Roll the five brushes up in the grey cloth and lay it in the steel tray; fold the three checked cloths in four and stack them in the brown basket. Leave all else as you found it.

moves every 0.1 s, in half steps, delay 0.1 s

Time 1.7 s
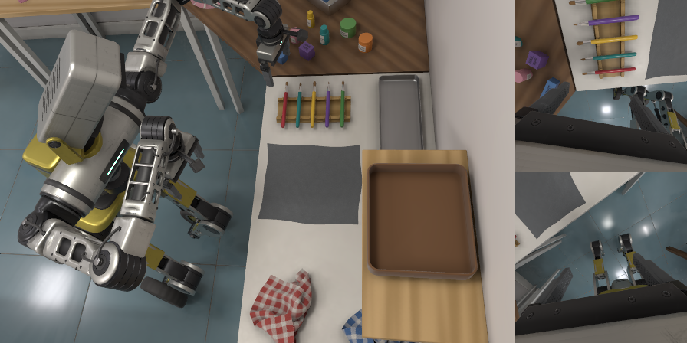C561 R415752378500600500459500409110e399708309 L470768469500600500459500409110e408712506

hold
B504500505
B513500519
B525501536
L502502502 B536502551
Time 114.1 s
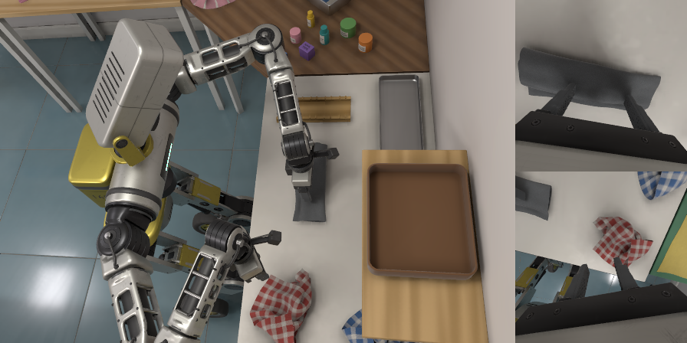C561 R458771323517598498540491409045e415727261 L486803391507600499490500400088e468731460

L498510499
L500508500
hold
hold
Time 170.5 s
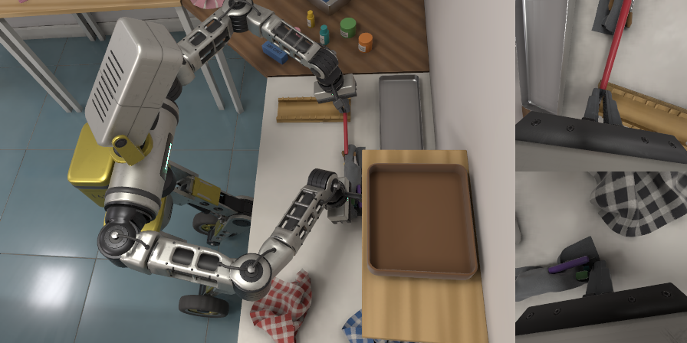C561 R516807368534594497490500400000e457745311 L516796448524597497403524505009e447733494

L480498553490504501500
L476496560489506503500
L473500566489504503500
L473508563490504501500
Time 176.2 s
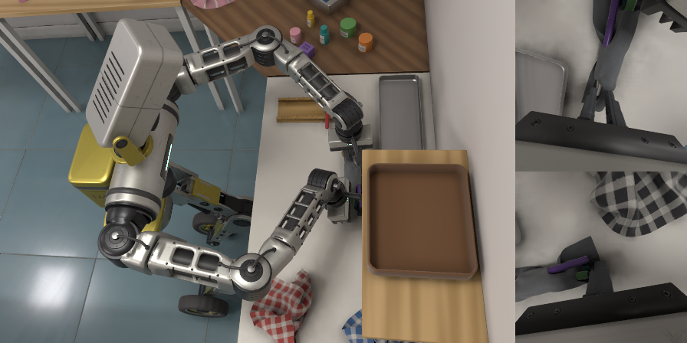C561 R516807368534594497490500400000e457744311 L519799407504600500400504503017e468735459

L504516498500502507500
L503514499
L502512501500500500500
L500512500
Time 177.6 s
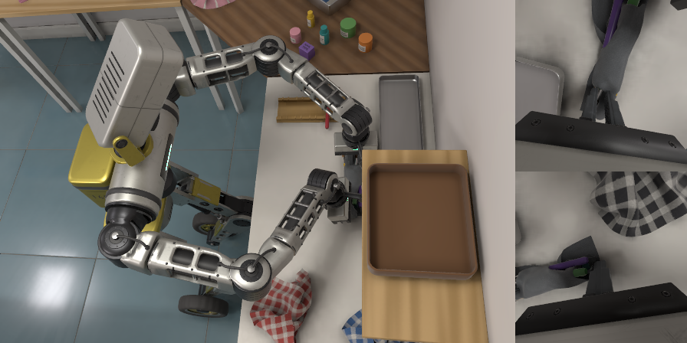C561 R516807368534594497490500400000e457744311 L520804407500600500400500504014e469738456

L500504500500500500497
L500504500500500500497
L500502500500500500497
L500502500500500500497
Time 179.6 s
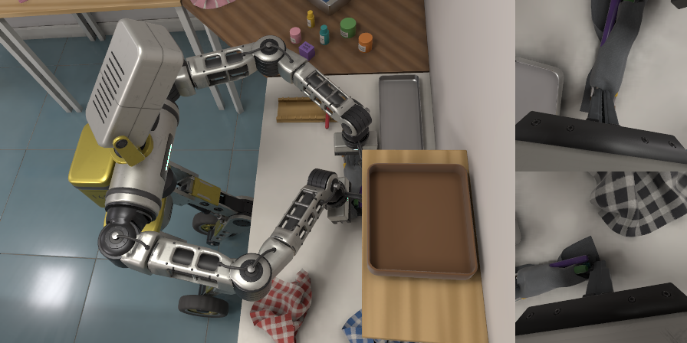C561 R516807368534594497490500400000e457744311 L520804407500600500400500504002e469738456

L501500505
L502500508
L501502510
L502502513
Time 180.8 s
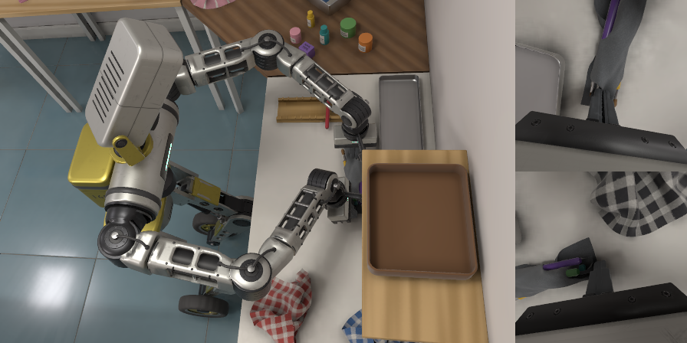C561 R516807368534594497490501400000e457744311 L520804413500600500400500505002e468737460

R501504498497500501500
hold
R501502498
hold
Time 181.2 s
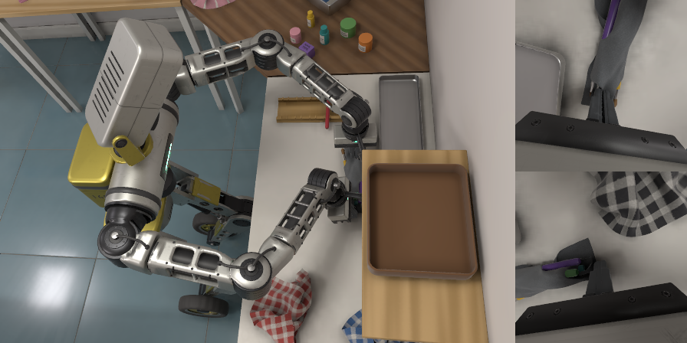C561 R516807368534594497490500400000e458744311 L520804413500600500400500505002e468737461

L499500502
L498500499
L499498495500500500500
L498498492
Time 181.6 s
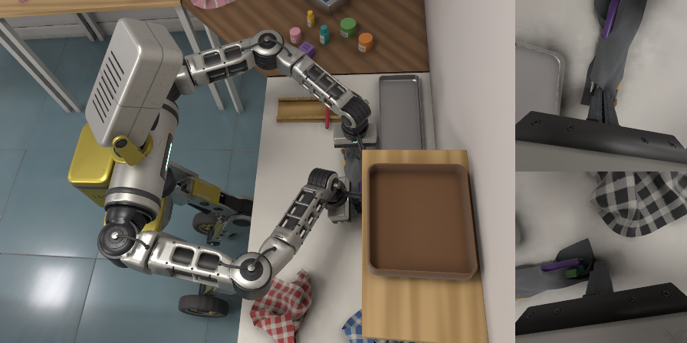C561 R517807368534594496490500400000e458744311 L520803413500600500400500504002e468737461

L496498491
L494498490
L493498492
L492498493
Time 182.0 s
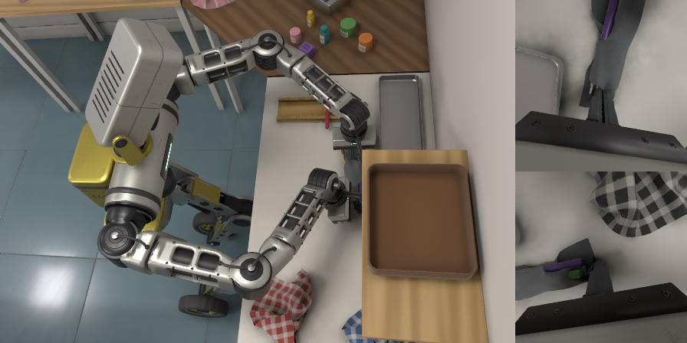C561 R517807368534594496490500400000e458744311 L519803411500600500400500504002e468737460

L491500495
L490502497
L488502497
L488502497
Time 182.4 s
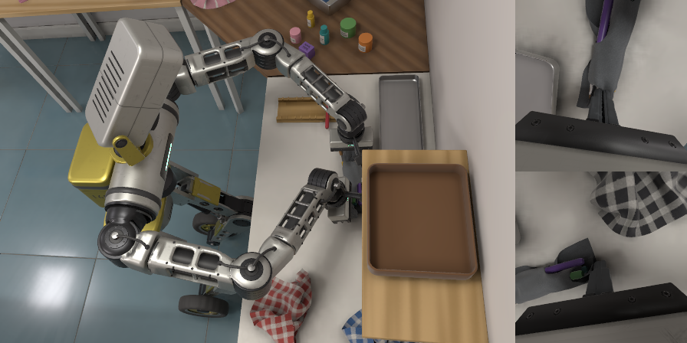C561 R517807368534594496490500400000e458744311 L517803410500600500400500504002e468736461

L489502498
L489502498
L492502498
L497502498
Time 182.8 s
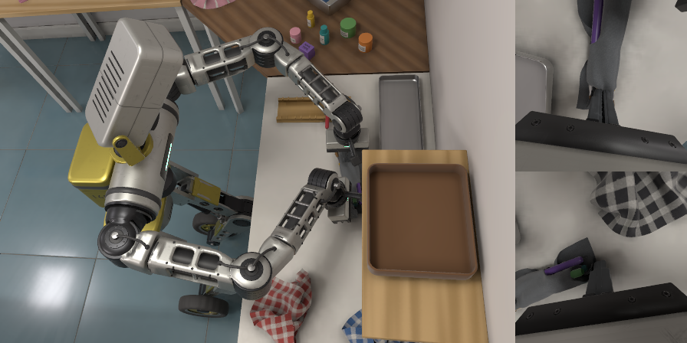C561 R517807368534594496490500400000e458744311 L515803409500600500400500505002e467736462

hold
hold
hold
L500502500500500500514
hold
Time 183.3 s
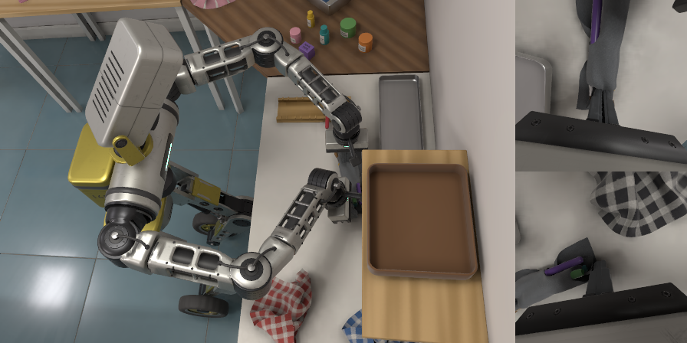C561 R517807368534594496490500400000e458744311 L515803409500600500400500505002e467736462

hold
R500502500
hold
hold
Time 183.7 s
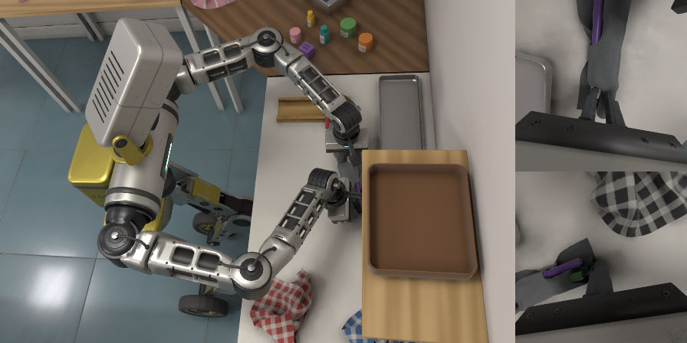C561 R516807368534594496490500400000e458744311 L515803409500600500400500505016e467736462

hold
hold
hold
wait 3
L499498502
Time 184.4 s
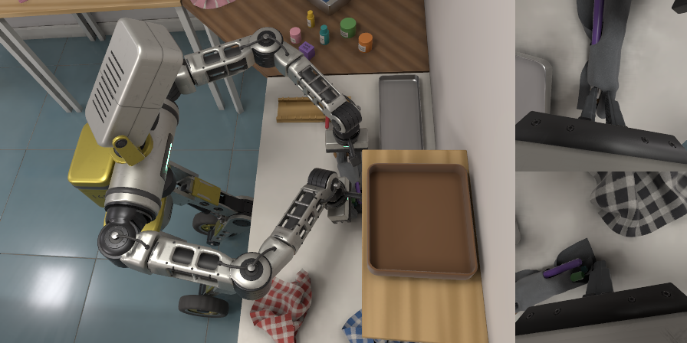C561 R516807368534594496490500400000e458744311 L515803409500600500400500505016e467736462

L502490501
L509482501
L516476500500500496505
L522476501500500493500
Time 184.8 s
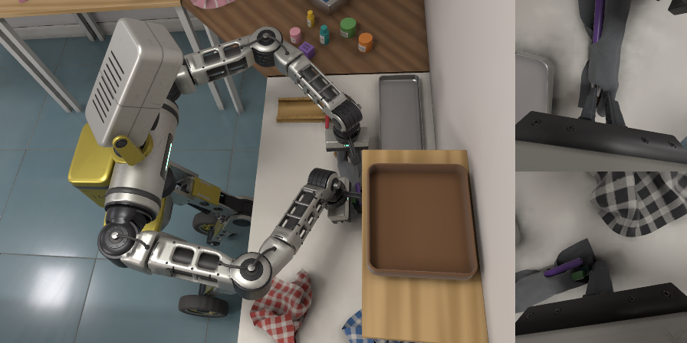C561 R516807368534594496490500400000e458744311 L515801409500600500400500504016e467736462

L524480502498500492500
L522488501499500495500
R500504500 L517494503500500496500
L509498501
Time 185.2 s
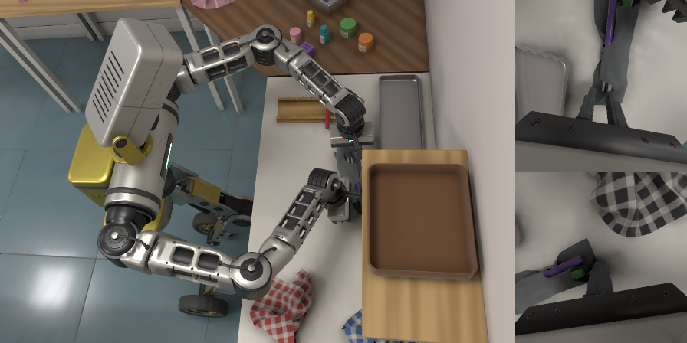C561 R516807368534594496490500400000e458744311 L520797410505600499400505504021e467734462

hold
hold
hold
hold
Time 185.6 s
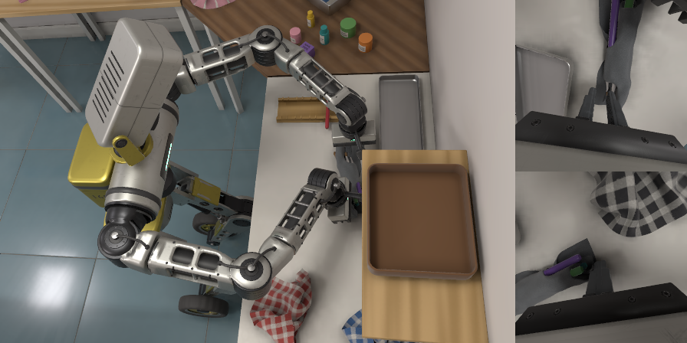C561 R516807368534594496490500400000e458744311 L521797410506600500400506505021e467734461

hold
hold
L502500501
hold
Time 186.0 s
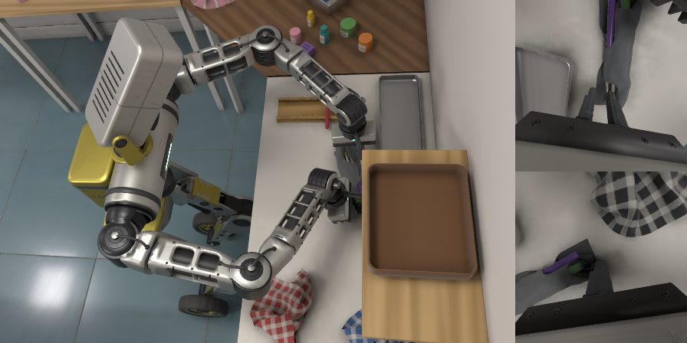C561 R516807368534594496490500400000e458744311 L521797410506600500400506505021e467734461

hold
hold
hold
hold
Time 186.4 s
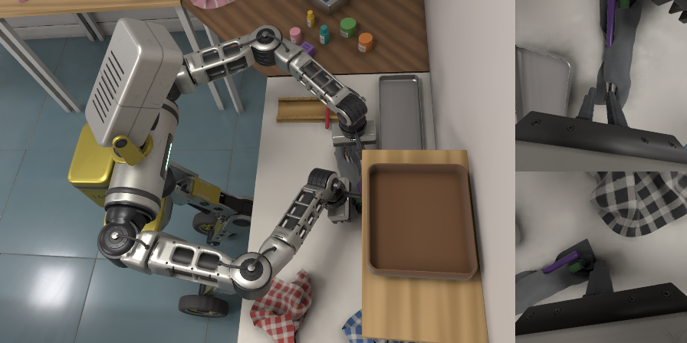C561 R516807368534594496490500400000e458744311 L521797410506600500400506505021e467734461

hold
hold
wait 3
R498494499499498497500 L498500503
R494486499499496497500 L498500508
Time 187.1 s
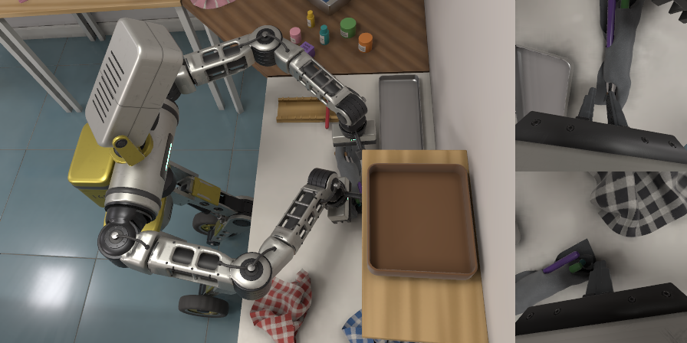C561 R516807368535594496491500400000e457744311 L521797410506600500400506505021e467734462

R492476498498494496500 L496500514
R491468499496490495500 L494500518500500500497
R490466501494486494500e501490494 L494500518e493492519
R490468501491480495510e499482490 L494500518500500500497
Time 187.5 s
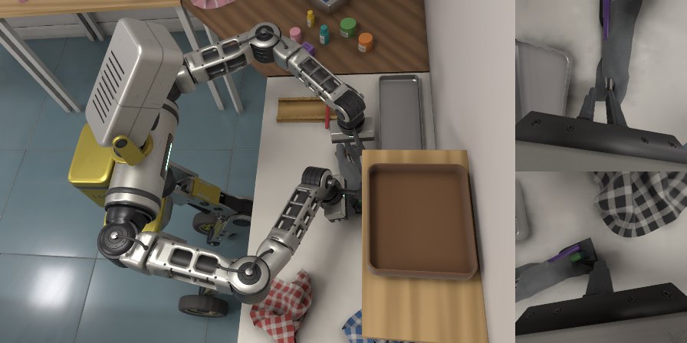C561 R515802367538593496497497400000e457742308 L520797413506600500400506505018e467734464

R495476501490476497508 L495502516
R499484502488472497500 L496504514500500500497
R502492504487470499500 L496504511
R504496505487470502505 L496504507500500500497
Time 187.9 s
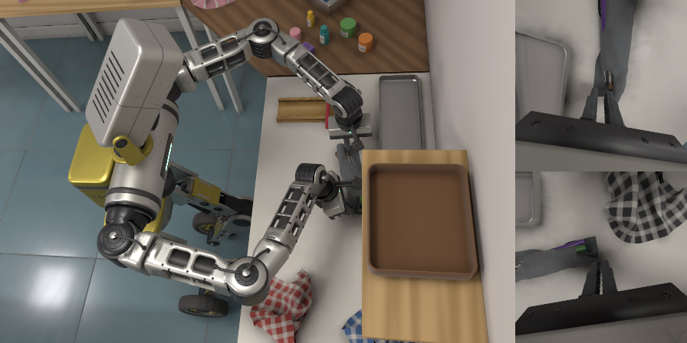C561 R514797368541591496515489402006e457738307 L519797417506600500400507505013e465733467

R503496506487470502500 L496504507
R502496504487470502503 L498504508500500500497
R502496504486470501500 L498504508
R504498505486470501503 L496504507
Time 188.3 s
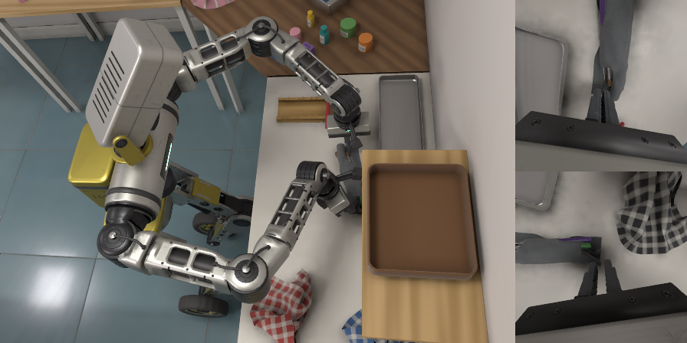C561 R514796369540591496537480409014e457737308 L518798418507600500400507505003e465733469

R504498505487470502500 L496504507
R502496504487470502503 L496504507500500500497
R502498504487470502500 L497502505
R504498505487470502500e503488506 L497502505
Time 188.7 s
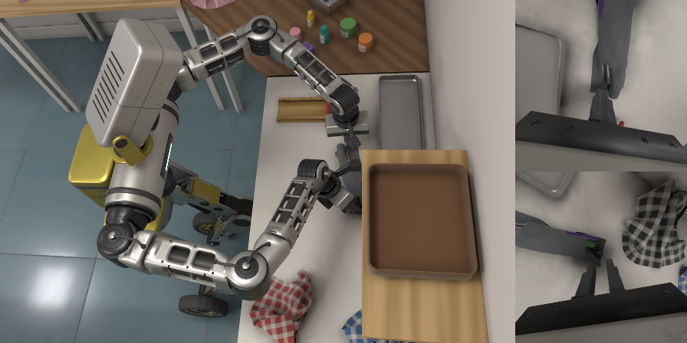C561 R515796370540591496557472423020e458736309 L517799420507600500400507505000e464734471

R504498505487470502500 L499504506499500502500
R503500506488470505500
R504502505488470505500 L499504502501500503500
R506500506488470505500 L497504501
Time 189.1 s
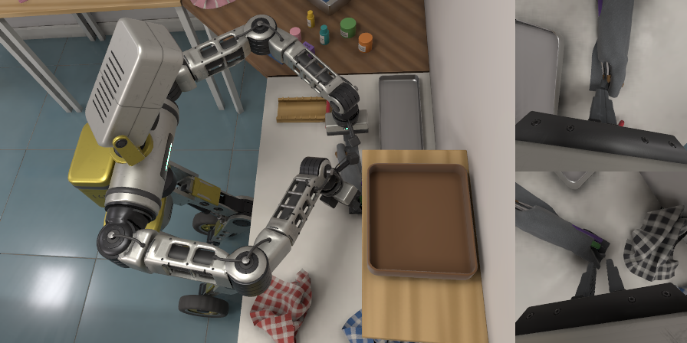C561 R516796371539592497574467441020e458734311 L517799421506600499400506505000e464734472

R503500506490468506500 L497504501501500503500
R504500505490468506500 L498504503
R504502505488470505500 L499502502501500503500
R506502506489470503500 L499502502
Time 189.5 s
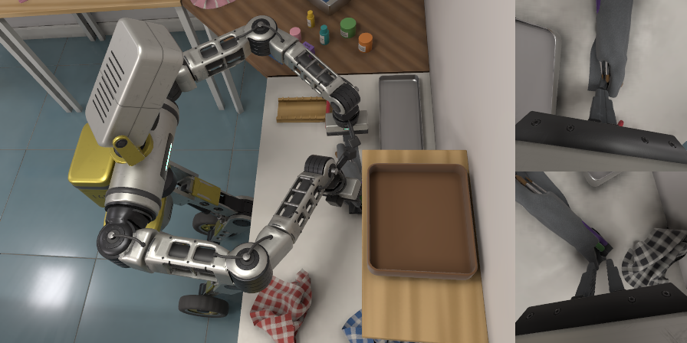C561 R517796372536593498587466463020e459734313 L517800421504600500400504505000e464734471

R506500506488470505500 L499504502499500502500
R504500505490470506500 L501504503501500503500
R503500506490470506500 L501504503501500503500
R504502505491472504500e502492513 L497504501501500503500
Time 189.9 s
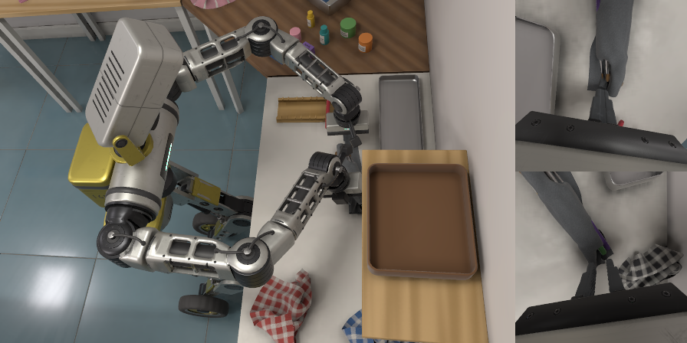C561 R518796373533594498594467487020e459733315 L517801421502600500400502505000e464735471

R504502505491476504500
R503500502492480502500 L499500502499500502500
R502500501495486501500
R502500501497492501500
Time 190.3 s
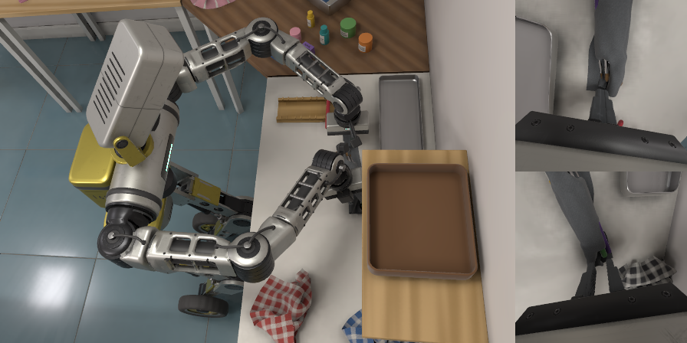C561 R519796374531595497595469506020e460732318 L516801422501600500400501505000e464735471

hold
R499500502
R499500502500500500500
hold
hold
